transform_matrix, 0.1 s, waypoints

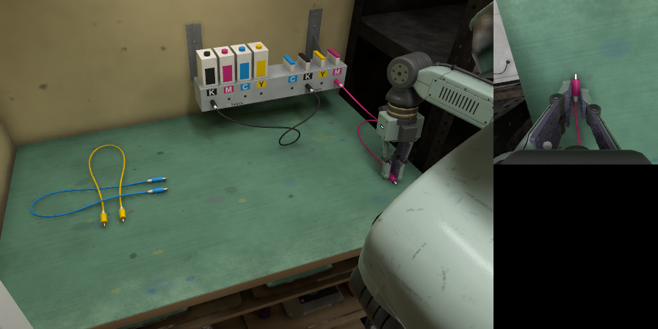R 483 -377 21, -14 7 -99, 48 88 0, 12. Base. Camera 128 339 628, 61 -47 -63, -61 -79 0
matrix: -0.866 0.481 -0.139 0.483 0.476 0.877 0.071 -0.377 0.156 -0.004 -0.988 0.021; gripper: 0.012
base: 0.000 0.000 0.000

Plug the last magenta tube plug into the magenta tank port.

matrix: -0.760 0.647 -0.053 0.497 0.648 0.762 0.008 -0.363 0.045 -0.028 -0.999 0.077; gripper: 0.000
